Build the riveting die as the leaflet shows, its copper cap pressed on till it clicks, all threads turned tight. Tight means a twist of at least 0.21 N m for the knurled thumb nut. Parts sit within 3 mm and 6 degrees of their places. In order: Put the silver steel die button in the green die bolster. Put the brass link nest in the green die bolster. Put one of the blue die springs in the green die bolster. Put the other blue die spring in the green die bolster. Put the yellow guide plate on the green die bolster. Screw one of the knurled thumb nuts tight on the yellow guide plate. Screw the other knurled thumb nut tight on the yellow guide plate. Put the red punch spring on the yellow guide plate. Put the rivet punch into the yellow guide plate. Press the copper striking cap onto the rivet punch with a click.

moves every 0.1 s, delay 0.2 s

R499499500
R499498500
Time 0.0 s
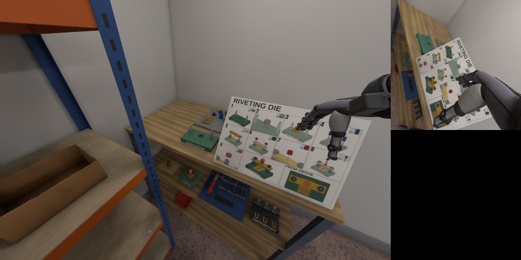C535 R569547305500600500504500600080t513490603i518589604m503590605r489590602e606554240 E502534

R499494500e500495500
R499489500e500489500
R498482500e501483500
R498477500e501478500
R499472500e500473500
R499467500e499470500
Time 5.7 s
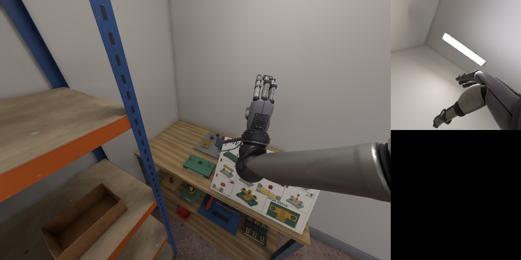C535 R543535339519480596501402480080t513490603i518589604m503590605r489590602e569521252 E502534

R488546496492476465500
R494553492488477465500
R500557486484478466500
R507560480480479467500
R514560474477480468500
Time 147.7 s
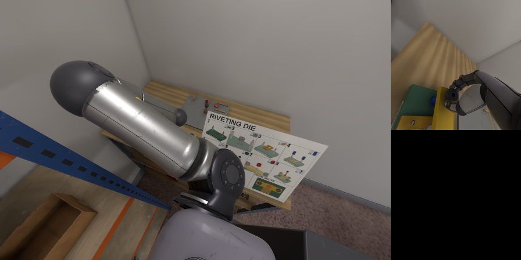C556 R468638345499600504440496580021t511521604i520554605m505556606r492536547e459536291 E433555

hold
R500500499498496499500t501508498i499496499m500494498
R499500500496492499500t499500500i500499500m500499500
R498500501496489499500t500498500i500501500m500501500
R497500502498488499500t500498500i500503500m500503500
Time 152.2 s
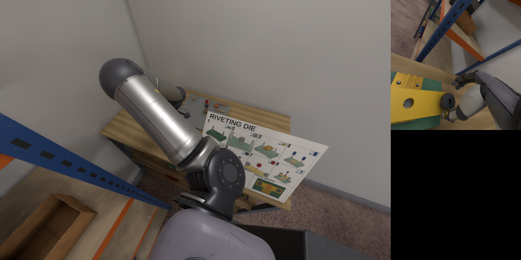C556 R465639341500600500416500446055t508501604i520568605m505569606r492533556e464544307 E433555

R492499485500488500500t505506501
R488499489500488500500t503509500
R487499494500488500500t500510500
R486500500500488500500t497511500
R488500505500488500500t495509500
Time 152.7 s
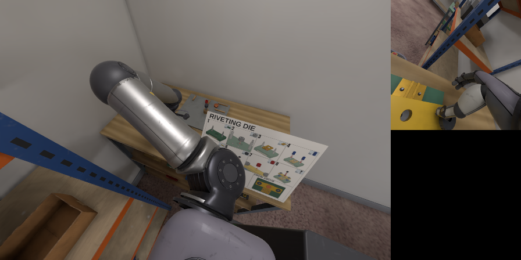C556 R463639336500600500426500433053t518503605i520568605m505569606r492533556e461543305 E433555

R492500510501488500500t493505500
R498500513501488500500t492501500
R503500514500488500500t493497500
R509500512500488500500t494494500
R514500510500488500500t496492500
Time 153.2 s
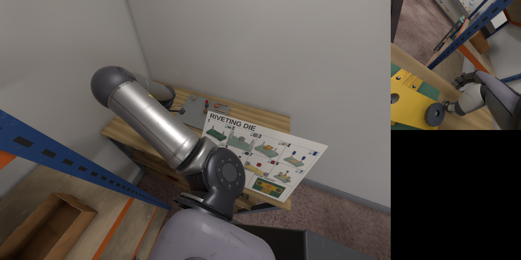C556 R460639339500600500441500419038t513518604i520568605m505569606r492533556e461547306 E433555

R518500505500488500500t499490500
R520500500500488500500t502490500
R519500494500488500500t505491500
R518499489500489500500t508495500
R513499485500489500500t509499501
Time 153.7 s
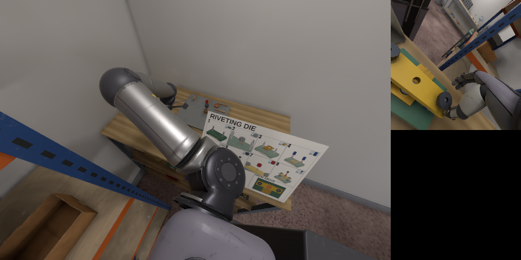C556 R466639341500600500456500410048t505508603i520568605m505569606r492533556e462549308 E433555

R508499482500489500500t510502501
R502499481500488500500t507505501
R496499483500488500500t504508500
R492499488500488500500t500509500
R489500493500488500500t497510500
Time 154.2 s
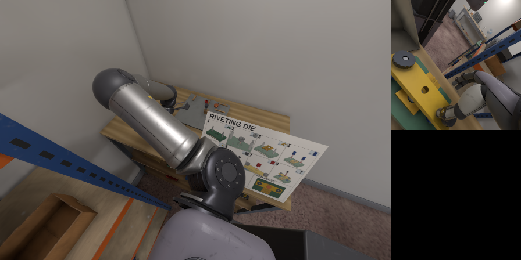C556 R469639335500600500473500404055t517501604i520568605m505569606r492533556e460548305 E433555

R487500498500488500500
R487500503501489500500t494505500
R489500510501492500500t492501500
R492500515t491498500
R498501517t492494500
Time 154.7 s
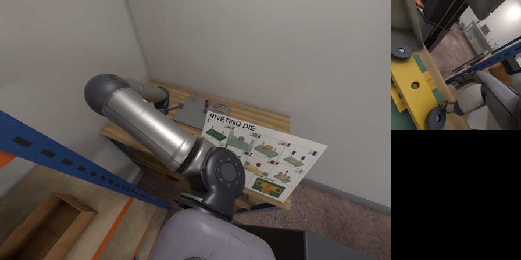C556 R465639334500600500490500401040t518516604i520568605m505569606r492533556e457548302 E433555

R505501517t495491501
R511500513500500500500t498489501
R515500508t501490501
R517500502t504492500
R518499496t507495500
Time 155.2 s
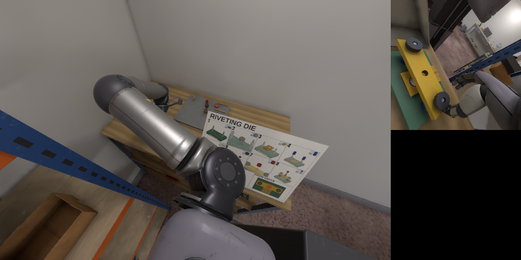C556 R466639340500600500493500400045t505511604i520568605m505569606r492533556e459551305 E433555

R515499489t509499500
R510499485t510503501
R503499482t508506501
R496499482t504509500
R490499485t501510500
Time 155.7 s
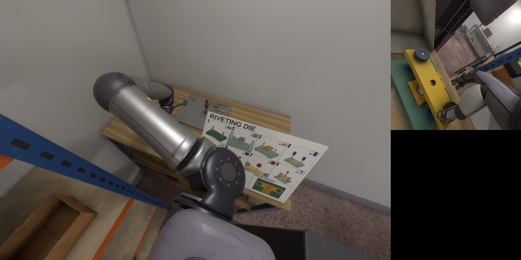C556 R471639337500600500492500400056t515500604i520568605m505569606r492533556e458549304 E433555

R486499490t498511500
R488499494t496509500
Rt494505500
Rt493502500
Rt495499500
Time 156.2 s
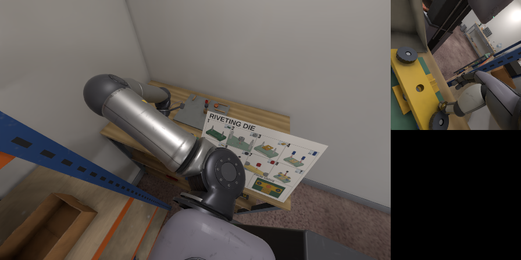C556 R468639333500600500492500400043t518513604i520568605m505569606r492533556e457548301 E433555

Rt496497500
Rt497495500
hold
R497499501t499494500
R492499504
R489499508t499493500
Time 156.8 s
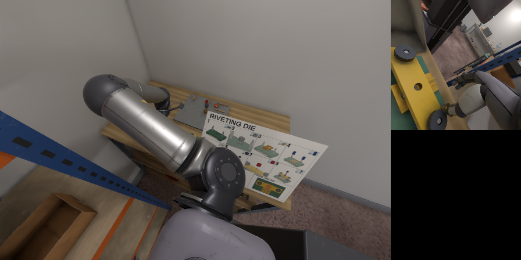C556 R468639333500600500492500400043t512513604i520568605m505569606r492533556e457548301 E433555

R490500513t498492500
R495500516t498491500
R502500517t499490500
R509500515t502491500
R514500510t503493500
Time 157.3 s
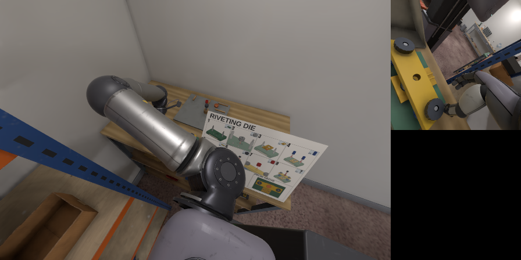C556 R464639337500600500492500400044t510512604i520568605m505569606r492533556e457550303 E433555

R516499504t505496500
R516499497t504500500
R514499491t504503501
R511499487t502504501
R505499484t502506501
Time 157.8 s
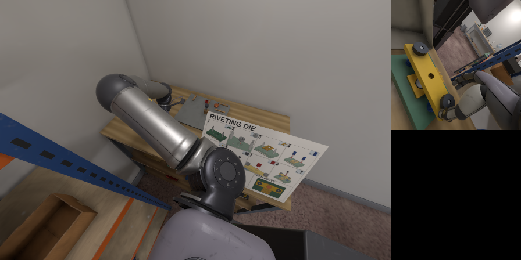C556 R469639340500600500492500400054t512502604i520568605m505569606r492533556e459551306 E433555

R499499483t500507500
R497499483t499508500
R498499484t497510500
R495499486t496508500
R486499491t497504500
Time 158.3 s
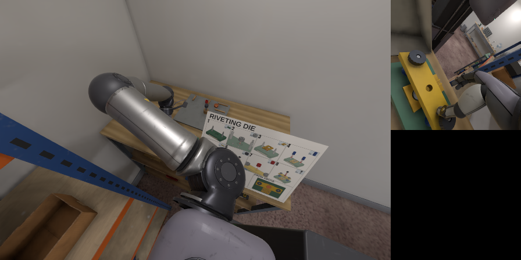C556 R471639335500600500492500400051t517505605i520568605m505569606r492533556e458549302 E433555

R478499498t499500500
R475500506
R479500514
R485499521
R495499525
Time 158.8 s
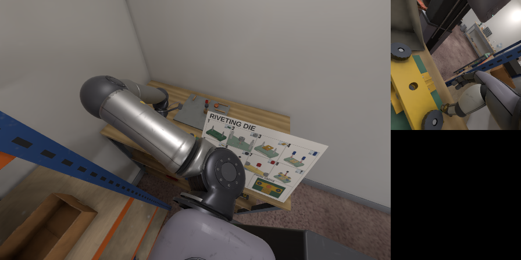C556 R465639332500600500492500400045t513511605i520568605m505569606r492533556e456548300 E433555

R505499525
R514499521
R521499515
R521499509
hold
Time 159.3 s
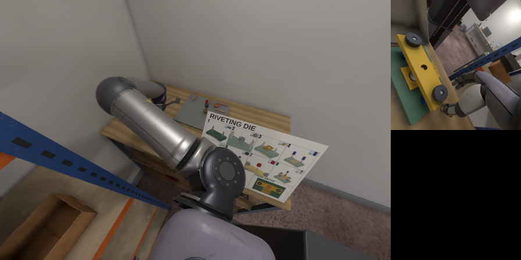C556 R463639343500600500492500400045t513511605i520568605m505569606r492533556e459553306 E433555

hold
R501499499
hold
hold
Rt500505499i500495500m500494499
Rt500505499
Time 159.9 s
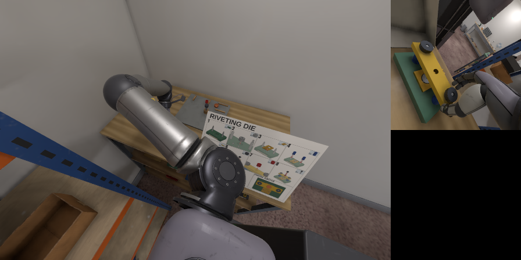C556 R469639345500600500492500400045t513511605i520568605m505569606r492533556e461553309 E433555

Rt500505500i500495500
Rt500504500i500495500m500495500
Ri500495500m500496500
Rt500503500m500496500
Rt500503500i500496500m500496500
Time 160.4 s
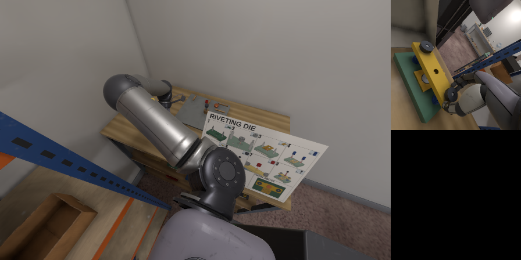C556 R469639345500600500492500400032t513517604i520562605m505562605r492533556e461553309 E433555

Rt500503500i500496500m500496500
Rt500504500i500495500m500496500
Ri500501500m501500500
Rt500504499i499497499m500498499
Rt501516495i498491497m500492497r500501498
Rt502527490i498485495m499486494r500500497
Rt503529489i498483495m499485494
R500499499500507500500t503529488m500485494r500500498
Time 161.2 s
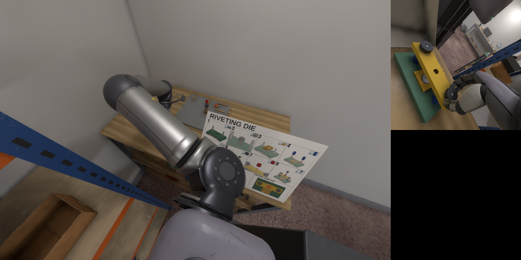C556 R469639345500600500492500400023t513521604i520557605m505557605r492534555e461553309 E433555

R500499499500520500500r500500498
R501499499500531500500i498483495m500487495r500500498
R501499499500537500500r500500498
R501499499500538500500
R500499499500538500500t506529488i497484494m500486494r500500498
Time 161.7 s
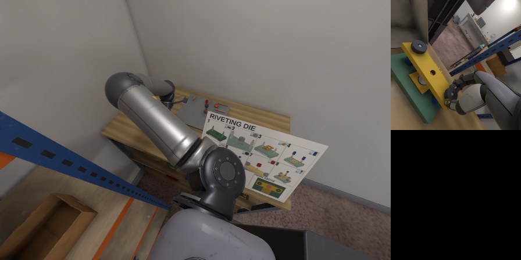C556 R468639345500600500473500404020t512523604i521556605m505555605r492534551e462552310 E433555

R500499499500538500500
R500499499501538500500
R500499498501538500500r500501498
R500499498500538500500
R500499498500538500500
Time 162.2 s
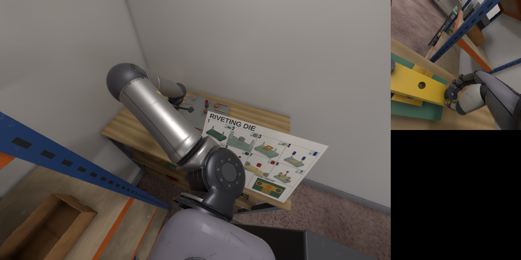C556 R468639345500600500424500435020t511523604i521556605m505555605r492534549e465547311 E433555

R500499499500538500500
R500499498500538500500t507529487r499501499
R500499498500538500500
R500499498500538500500
R500499498500538500500
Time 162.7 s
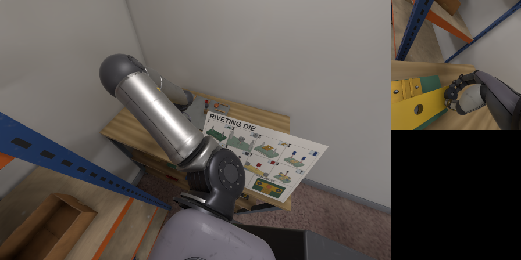C556 R468639345500600500401500490020t511523604i521555605m505555605r492535547e466541308 E433555

R500499498500538500500
R500499498500538500500
R500499498501537500500
R499499498501537500500
R499499499500538500500t508529488i496483494r500501500
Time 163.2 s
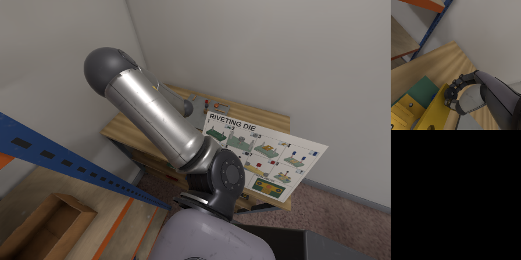C556 R469639345500600500415500553020t512523604i521556605m505555605r491536547e464535300 E433555

R499499499500538500500
R499499499500531500500
R499499499500518500500
R500499499
R500499499500502500500
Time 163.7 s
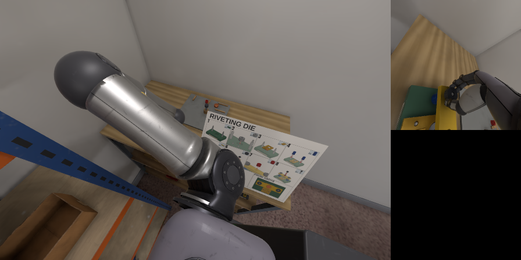C556 R469639345500600500451500587020t511523604i520556605m505555605r491536547e461534292 E433555

Rt510530487
hold
Rt506516496i498492498m500493498
Rt499500500i500499500m500499500
Rt500498500i500501500m500501500
Rt500498500i500503500m500503500
Rt501497500i500504500m500504500
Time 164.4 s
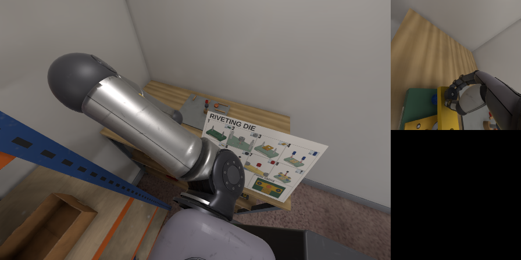C556 R469639345499600500457500590022t510522604i520556605m505556605r491536547e460534291 E433555

Rt502493500i500508500m500508500r500499502
R500499499500491500500i500506500r500499504
R500499499500474500500t502496500m500504500r500499505e506503517
R500500499500460500500r500499505
R501500499500453500500r500499504
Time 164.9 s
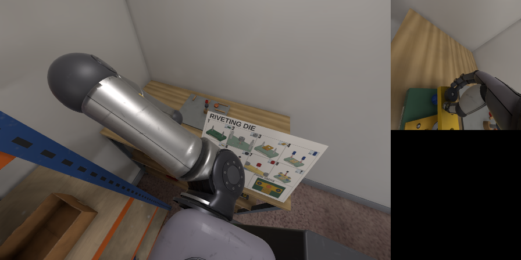C556 R469639345500600500451500587037t511514604i520564605m505564605r491535549e461534293 E433555

R501500499500452500500r501499504
R501499499500451501500
R500499498500451501500
R500499499500451500500
R501499499500461500500
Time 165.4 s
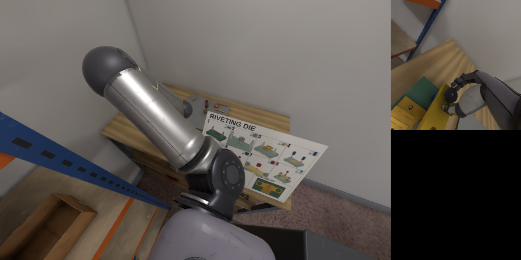C556 R468639345500600500408500540038t512514604i520564605m505564605r492534555e465536303 E433555

R501499499500477500500
R501499498500491500500
R500499498
hold
hold
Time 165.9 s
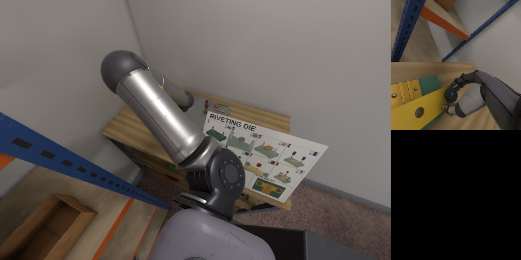C556 R469639345499600500401499490038t512514604i520564605m505564605r492534555e467540309 E433555

Rt500505500i500495500m500495500
hold
Ri500494500m500495500
Rt500504500i499494500m500495500
Ri500494500m500495500
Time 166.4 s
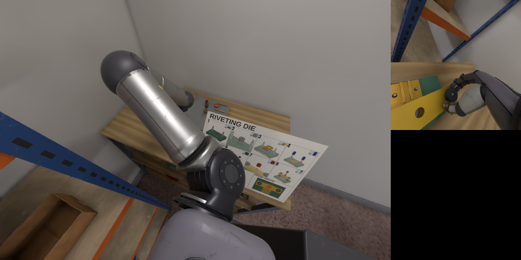C556 R469639345499600500400499490029t512518604i520560605m505560605r492534555e467541309 E433555

Rt500503500i500494500m500495500
Rt500501501i500500499m500500499
Rt501511498i499494498m500495498r500500499
Rt502523493i498488496m499489495r500500497
Rt503531487i497483494m499484493
R500499499500507500500
R500499500500520500500t503530487i497482494m500483493r500500498
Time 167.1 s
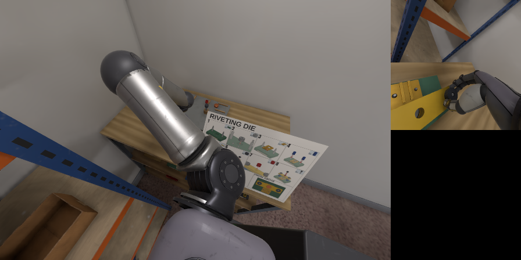C556 R468639345499600500400499490022t513522604i520555605m505557605r492534554e467540309 E433555

R500499500500532500500r500500498e496492489
R500499500500538500500i498483494m499483493r500500498
R500499501500540500500t507530487r500500498
R501499501500540500500
R501499502500540500500t513530487i496487495m498481492r500500498
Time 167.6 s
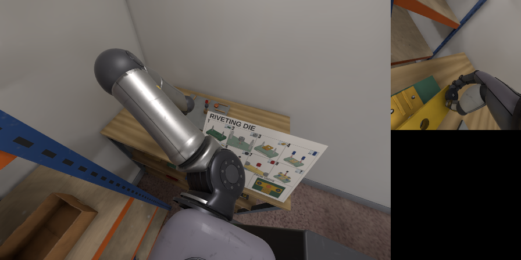C556 R468639345499600500404499527019t506522604i521552605m507557605r492534551e466537305 E433555

R501499501500541500500
R501499501500536499500t516529488i495486495r499501498
R502499501500527499500
R502499500500520500500t518530487i496485494
R501499498500516500500
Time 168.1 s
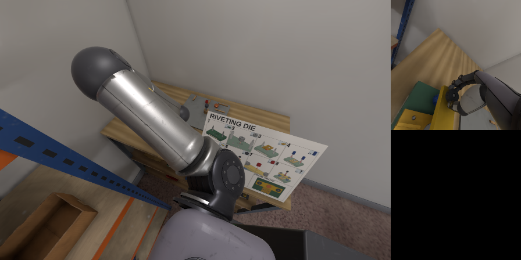C556 R468639346499600500434500575018t504523603i521553605m506555605r492535548e463534296 E433555

R501499498500514500500t519530486i496483493m498484492r500501499
R501499498500514499500
R500499499500497500500
Rt521531486m499485493
hold
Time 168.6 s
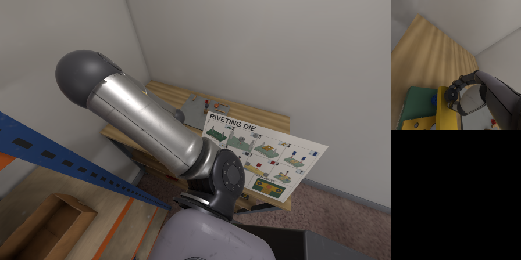C556 R468640345499600500451500587018t504524603i520554605m505554605r491536547e461534293 E433555

hold
R500499498t521532485m501487494
Rt512519495i499490497m501492497
Rt501502500i500499500m500499500
Rt500499500i500501500m499501500
Rt500497500i499503500m499502500
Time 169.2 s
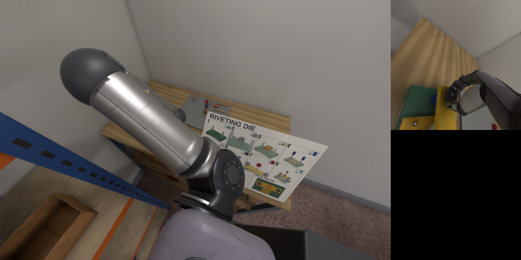C556 R468639345499600500444500583019t506523603i520554605m504554605r491536547e462534295 E433555

R500499498t501496500i499504500m499503500
Rt503493500i499507500m500507500r500499502
Rt505493501i500508500m501510500r500499504
Rt506495501i500505500m502506500r500499504
Rt505499501r500499505
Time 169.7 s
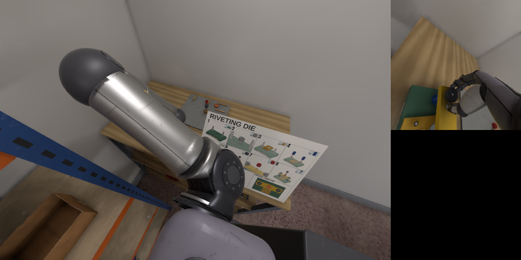C556 R468639345499600500445500584028t506518604i519559606m503558605r491536547e462533294 E433555

Rr500499504
Rr500499504
hold
Rt501500500
hold
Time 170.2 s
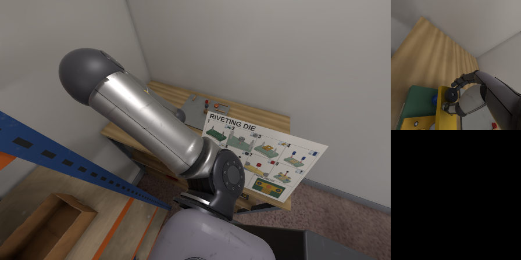C556 R468639345499600500445500584037t512514605i519564606m505565605r491534554e462533294 E433555

hold
R500494499t500503500i500497500m500499500
R501489499501501500500t501509499i500495499m500496499r500500499
R503482502501503500500t500504499i500497499m500498499r500500501
R507478507500506500500t500499500i501500500m500499500
R514480517500511500500
R521486526500517500500
